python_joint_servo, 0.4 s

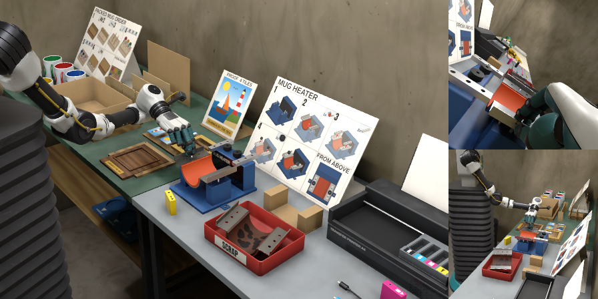R joints 29 -2 52 -63 -104 109, 458 -372 110, -14 -45 -88, -31 -83 47, 0, tips 15 42 123, 24 53 126, 6 53 125, -10 43 55, -22 42 51. Torso joints 440. Base. Camera -769 -1297 952, 74 48 -48, 54 -84 0
arm.servo_j([0.508, -0.037, 0.907, -1.108, -1.816, 1.900])
arm.gripper.move(0.000)
arm.move_thumb(0.015, 0.042, 0.123)
arm.move_index(0.024, 0.053, 0.126)
arm.move_middle(0.006, 0.053, 0.125)
arm.move_ring(-0.010, 0.043, 0.055)
arm.move_little(-0.022, 0.042, 0.051)
torso.move(0.440)
base.move(0.000, 0.000, 0.000)

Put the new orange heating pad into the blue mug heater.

arm.servo_j([0.510, -0.039, 0.875, -1.101, -1.804, 1.927])
arm.move_thumb(0.023, 0.088, 0.090)
arm.move_index(0.015, 0.023, 0.108)
arm.move_middle(0.004, 0.025, 0.103)
arm.move_ring(-0.010, 0.043, 0.056)
arm.move_little(-0.021, 0.041, 0.051)
